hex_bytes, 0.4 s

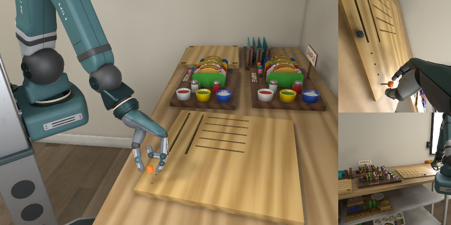R -72 431 547, -9 88 -46, 100 7 -7, 15, tips 15 25 125, 16 68 126, 6 43 74. Base. Camera 495, -3 46 89, 100 6 0

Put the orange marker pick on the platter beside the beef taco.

800800800800800800F497FF866800801799802800800800800800800
